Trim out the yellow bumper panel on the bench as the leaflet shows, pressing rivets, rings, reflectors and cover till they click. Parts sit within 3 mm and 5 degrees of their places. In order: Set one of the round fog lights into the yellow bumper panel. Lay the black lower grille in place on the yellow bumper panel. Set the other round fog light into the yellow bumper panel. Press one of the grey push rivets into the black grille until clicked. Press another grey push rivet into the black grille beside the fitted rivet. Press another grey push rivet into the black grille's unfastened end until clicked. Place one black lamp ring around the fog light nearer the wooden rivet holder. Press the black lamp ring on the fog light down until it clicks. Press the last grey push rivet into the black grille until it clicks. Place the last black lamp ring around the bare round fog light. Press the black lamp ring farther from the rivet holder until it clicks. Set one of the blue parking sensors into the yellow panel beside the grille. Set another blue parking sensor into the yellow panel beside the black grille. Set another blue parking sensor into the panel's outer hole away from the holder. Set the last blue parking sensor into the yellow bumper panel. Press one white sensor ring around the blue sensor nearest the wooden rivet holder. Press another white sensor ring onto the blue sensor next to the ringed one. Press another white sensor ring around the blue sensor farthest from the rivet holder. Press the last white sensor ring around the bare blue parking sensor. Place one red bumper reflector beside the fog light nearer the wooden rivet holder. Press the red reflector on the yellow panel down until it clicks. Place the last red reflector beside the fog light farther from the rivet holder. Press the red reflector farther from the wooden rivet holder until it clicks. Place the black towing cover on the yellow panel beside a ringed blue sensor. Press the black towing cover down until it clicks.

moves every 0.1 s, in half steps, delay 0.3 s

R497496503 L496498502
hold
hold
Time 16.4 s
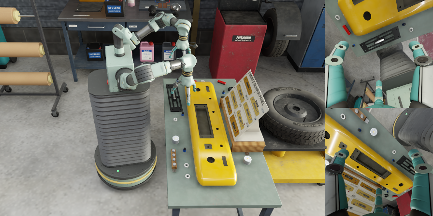C540 R538759594500600500482500598142t500418647i571541647m429541647e478696556 L537752689500600500519500402142t500582647i571459647m429459647e500706748

R496498502
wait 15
R497496500
R497496497
R495494493499502499500
R492494485499504499500
R489492476500506497500
R486492468500508497500
R483492460498510496500
R480492454498512496500e467504483
R475494447498514496500e461504480
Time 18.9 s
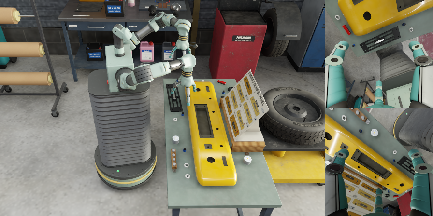C540 R537758592501600500483500599142t500418647i571541647m429541647e477696555 L537752689500600500519500402142t500582647i571459647m429459647e500706748

R472494442500516497500
R469496436500516497500
R465500432501518496500
R460504431501518496500
R459508430503518497500
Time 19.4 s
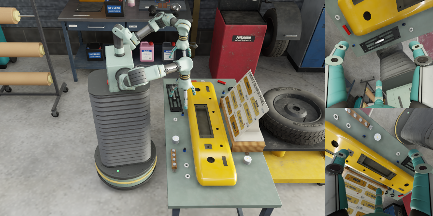C540 R534757583503600500491500600142t500418647i571541647m429541647e470697551 L537752689500600500519500402142t500582647i571459647m429459647e500706748

R455514431504518498500
R453520433506518500500
R452528437506518500500
R452534440508516500500
R454540447510514501500e452558464
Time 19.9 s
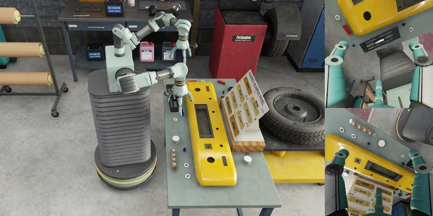C540 R528759570505600501502499600142t500418647i571541647m429541647e459703543 L537752689500600500519500402142t500582647i571459647m429459647e500706748

R456546454510512501500e457566464
R459552462511512502500e465574465
R462558470511510502500e470578467
R467562480513506504500e479580470
R474564490513502504500e489584471
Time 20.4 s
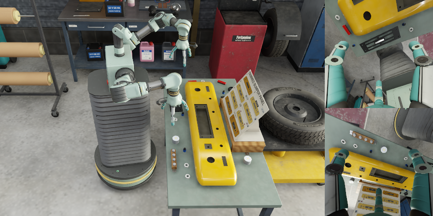C540 R519765558506600507513492599142t500418647i571541647m429541647e448713536 L537752689500600500519500402142t500582647i571459647m429459647e500706748

R480564498512500505500e497584473
R485564508512498505500e506588476
R491562516510496504500e513586480
R498560523510492504500e521580484
R504556528507490504500e531574487
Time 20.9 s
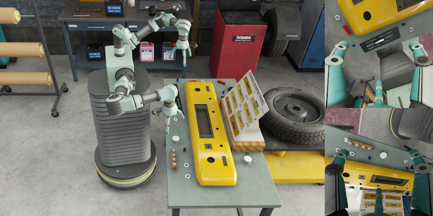C540 R514777554505599515517484597142t500418647i571541647m429541647e443729530 L537752689500600500519500402142t500582647i571459647m429459647e500707748

R507550534506488503500e538566491
R512544538503486503500e542564493
R516538539501484501500e545556495
R519532542499484501500e551546498
R520526540499484501500e554538501
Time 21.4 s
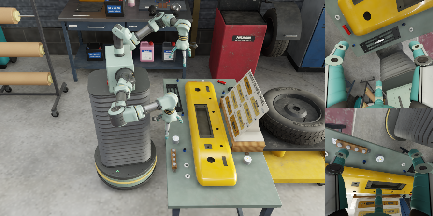C540 R513789558501598522513478597142t500418647i571541647m429541647e446743527 L537752689500600500519500402142t500582647i571459647m429459647e500707748

R520520540496484502500e555530502
R523514537494482500500e555524505 Le501502496
R521508536493482499500e553516505
R521504533491484498500e553510508 Le503500497
R520500529490484496500e547502508
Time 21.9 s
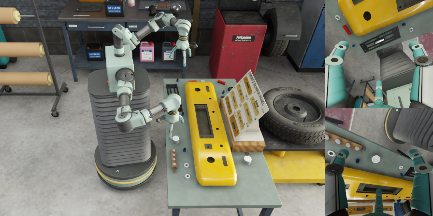C540 R517796565498598522504479598142t500418647i571541647m429541647e454752527 L537752689500600500519500402142t500582647i571459647m429459647e499707748

R520496526489486498500e546498507 L497498503
R518492522487486496500e543492507
R515490519487488496500
R515488516487490496500
R513488512489490498500
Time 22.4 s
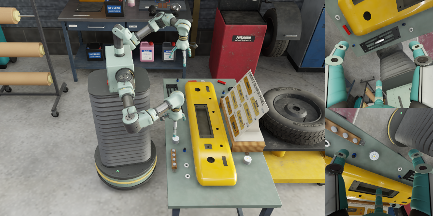C540 R521798571497599516493484598142t500418647i571541647m429541647e463754528 L537752689500600500519500402142t500582647i571459647m429459647e499707748

R512488511489492498500
R509488508489494498500e524490509
R507486507490494496500e522488509
R506486505491496498500e517488508
R504488504493496496500e516490506
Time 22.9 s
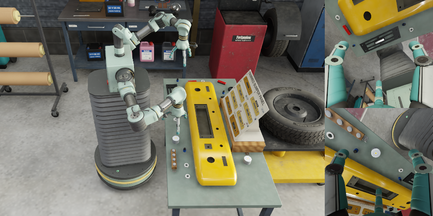C540 R525796573498600508485492599142t500418647i571541647m429541647e470753530 L537752690500600500519500402142t500582647i571459647m429459647e499707748

R503490503494496497500e512484505 Le501502496
R501492501494498497500
hold
hold
hold
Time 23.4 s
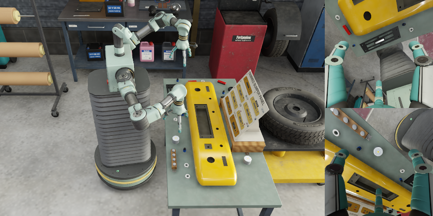C540 R526795574500600502482498598142t500418647i571541647m429541647e473751530 L537752690500600500519500402142t500582647i571459647m429459647e500706748

hold
R499496501
hold
hold
hold
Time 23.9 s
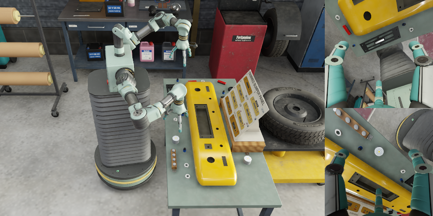C540 R527794574500600500482500598142t500418647i571541647m429541647e473750531 L537752690500600500519500402142t500582647i571459647m429459647e500706748

hold
R496496502
R494494503
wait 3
R496500502t500501500i499500500m501500500
R496518502t500509500i492496500m508496500
R496542502t500512500i490494500m510494500
R497582500t500511500i491494500m509494500
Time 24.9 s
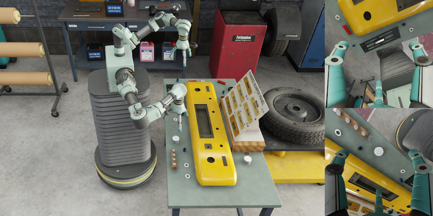C540 R526794574500600500482500598142t500418647i571541647m429541647e473750531 L537752690500600500519500402142t500582647i571459647m429459647e500706748

R497614500500498500500t500508499i491495499m509495499
R497636500t500506500i491495500m509495500
R496638502t500505500i491495500m509495500
R496618502t500506500i490494500m510494500
R496592502t500507500i490494500m510494500
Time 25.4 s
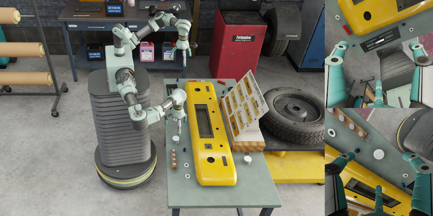C540 R526806574500600500482500598118t500433647i558533647m442533647e472752530 L537752690500600500519500402142t500582647i571459647m429459647e500706748

R496556502t500508500i490494500m510494500
Rt500508500i490494499m510494499
Rt500508500i490494495m510494495
Rt500508500i496497500m504497500
Rt500508500i495497496m505497496
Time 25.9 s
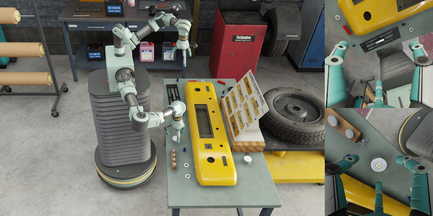C540 R526826574500600500481500598089t500442647i544525647m456525647e472755530 L537752690500600500519500402142t500582647i571459647m429459647e500706748

Rt500511495
Rt500503500i494497498m506497498
Rt500514498i484491493m516491493
Rt500504499i497499499m503499499
Rt500514496i489494496m511494496
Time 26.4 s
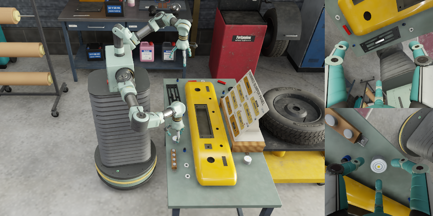C540 R526827574500600500481500598065t500456645i534519642m466519642e472755530 L537752690500600500519500402142t500582647i571459647m429459647e500706748

Rt500497497i509505502m491505502
hold
Rt500494499
hold
hold
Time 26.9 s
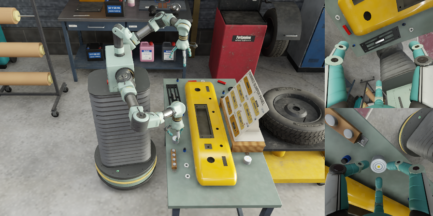C540 R526827574500600500481500598049t500465642i527516640m473516640e472755530 L537752690500600500519500402142t500582647i571459647m429459647e500706748

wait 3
R500524503t500504496i496498494m504498494
R502548504497500500500t500505493
R502556504i496498494m504498494
R502544504t500502497i496498496m504498496
R499524501i496498497m504498497
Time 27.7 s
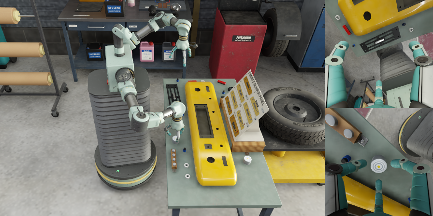C540 R526827574500600500481500598060t500462641i533519640m467519640e472755530 L537752690500600500519500402142t500582647i571459647m429459647e500706748

Rt500501499i496498498m504498498
Rt500502498i497498499m503498499
Rt500503498i495497500m505497500
Rt500504499
Rt500504500i500500499m500500499
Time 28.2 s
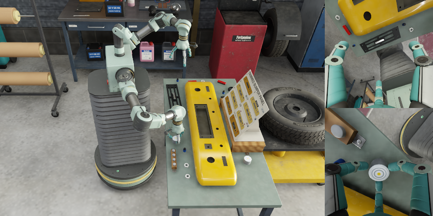C540 R527836574500600499481501598047t500466635i526516633m474515633e475755531 L537752690500600500519500402142t500582647i571459647m429459647e500706748

Rt500501500i496498498m504498498
Rt500508497i487493492m513493492
Rt500514493i479488486m521488486
R499496501t500516491i478487484m522487484
Ri479488486m521488486
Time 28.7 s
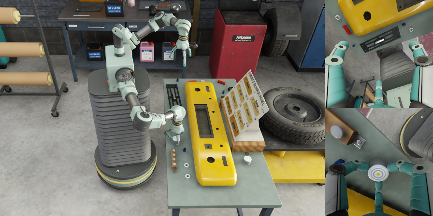C540 R527836574500600499481501598042t500470633i525514633m475514633e475755531 L537752690500600500519500402142t500582647i571459647m429459647e500706748

hold
hold
hold
R499492501
R499484501
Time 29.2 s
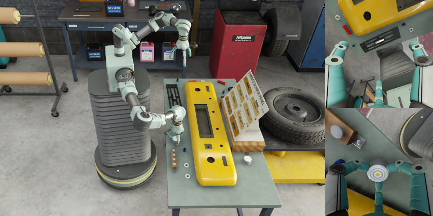C540 R527836574500600499481501598039t500470633i523513632m477513632e475755531 L537752690500600500519500402142t500582647i571459647m429459647e500706748

R497468503
R500448506
R509422514
R522398529
R546386553
R567384578
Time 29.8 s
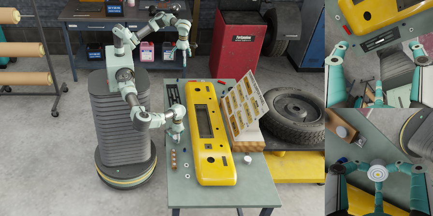C540 R527831575500600499481501598039t500470633i523513632m477513632e475755531 L537752690500600500519500402142t500582647i571459647m429459647e500706748

R588398600
R601414615
R610436623e641440597
R612454627
R604470620
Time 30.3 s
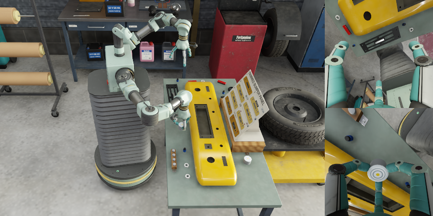C540 R538812586500600499481501598039t500470633i523513632m477513632e485749536 L537752690500600500519500402142t500582647i571459647m429459647e500706748

R592482606
R572496585501500499500
R554504563
R531504540
hold
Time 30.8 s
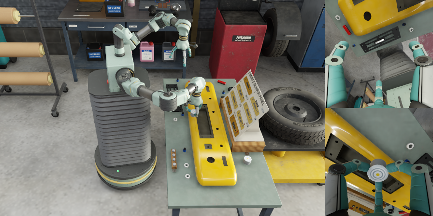C540 R558805608499600499481501598039t500470633i523513632m477513632e510740555 L537752690500600500519500402142t500582647i571459647m429459647e499706748

hold
hold
Rt500516491i479489486
hold
hold
B499497505
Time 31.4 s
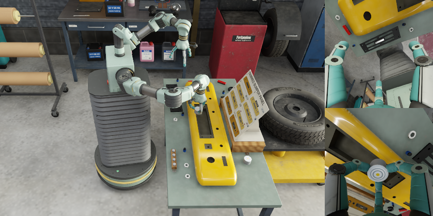C540 R563806615500600499481500598039t500470633i523513632m477513632e517739562 L537752689500600500519500402142t500582647i571459647m429459647e499706748

B497491515
B494483527
B491476539
B489469549
B488463558
B487458566
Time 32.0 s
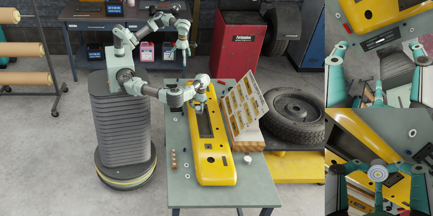C540 R565806617500600499478501597039t500471632i523513632m477513632e520740562 L536752691500600500522500403142t500582647i571459647m429459647e496706747

B486453574
B485450580
B485447584
B484446585
B484445586
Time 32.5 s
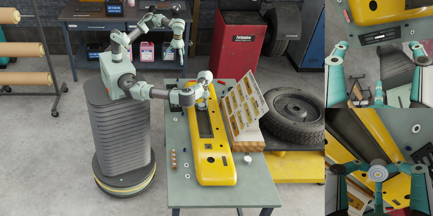C540 R571806627500600499458501591039t500471632i523513632m477513632e538740565 L527752693500600500542500409142t500582647i571459647m429459647e477706741

B484446586
B485447584
B485450580
B486454574
Ri479489488m522489487 B487458567
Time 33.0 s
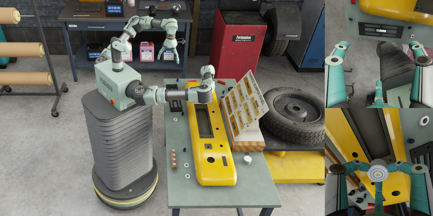C540 R576806643500600500433500575039t500471632i523513632m477513632e563740574 L515752693500600500566500425142t500582647i571459647m429459647e453706725

B488463558
B489469549
B492476538
B494483527
B497491516
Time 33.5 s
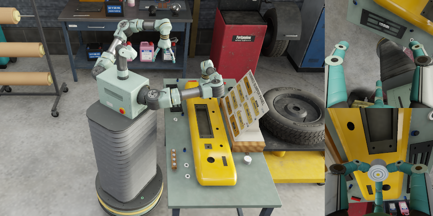C540 R577806658500600499417500556038t500471632i523513632m477513632e581740588 L505752692500600500583500444142t500582647i571459647m429459647e437706707

hold
hold
hold
hold
hold
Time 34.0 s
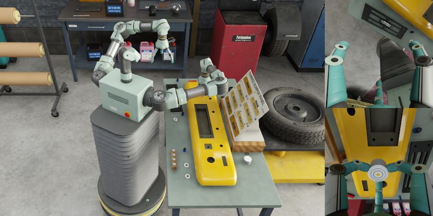C540 R576806663500600500413500548038t500471632i523513632m477513632e586739594 L502752690500600500587500451142t500582647i571459647m429459647e432706700

hold
hold
hold
hold
hold
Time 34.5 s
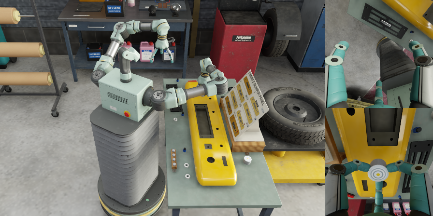C540 R576806663500600500413500549038t500471632i523513632m477513632e586740593 L502752690500600500587500451142t500582647i571459647m429459647e433706699

hold
R496490513i478489486m521488486
R493486531
R490484561
R487488586
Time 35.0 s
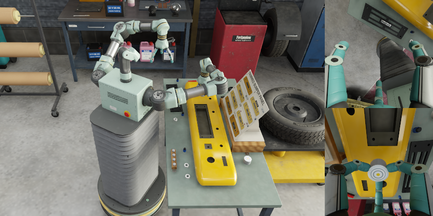C540 R576806663500600500413500549038t500471632i523513632m477513632e586740593 L502752691500600500587500451142t500582647i571459647m429459647e433706699

R484496613
R483506628
R483516625
R483526610503500500500
R486532580
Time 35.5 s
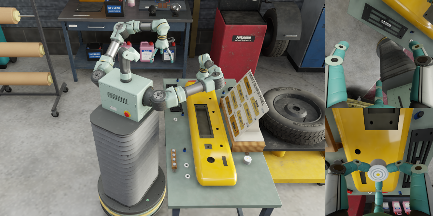C540 R575804676500600499413500549038t500471632i523513632m477513632e583739604 L502752691500600500587500451142t500582647i571459647m429459647e433706699

R491534551
R493524526
R496514510
hold
hold
